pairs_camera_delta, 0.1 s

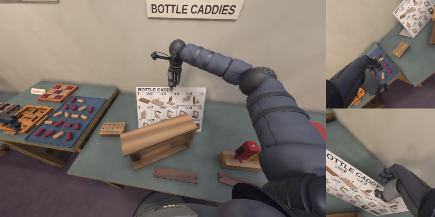R 47 -130 645, -1 87 49, 1 -49 87, 29, tips 15 25 124, 21 69 126, 4 69 126, -13 70 122, -28 72 109. L -547 93 377, 0 69 73, -29 70 -66, 45, tips 15 -17 124, 21 -77 125, 4 -77 125, -12 -77 122, -28 -79 109. Base. Head -12 47. Camera 654, 0 -68 -73

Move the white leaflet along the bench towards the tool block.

R: position x=+0 y=+13 z=+7 rotation rx=-0.1 ry=+0.0 rz=+0.0 grip=+1 thumb thumb_x=+0 thumb_y=+0 thumb_z=+0 index index_x=+0 index_y=+0 index_z=+0 middle middle_x=+0 middle_y=+0 middle_z=+0 ring ring_x=+0 ring_y=+0 ring_z=+0 little little_x=+0 little_y=+1 little_z=+0 | L: position x=+0 y=+0 z=+0 grip=+1 thumb thumb_x=-1 thumb_y=-1 thumb_z=+0 middle middle_x=+0 middle_y=+0 middle_z=+0 ring ring_x=+0 ring_y=+0 ring_z=+0 little little_x=+0 little_y=+0 little_z=+0 | base forward=+0 left=+0 turn_left=+0.0
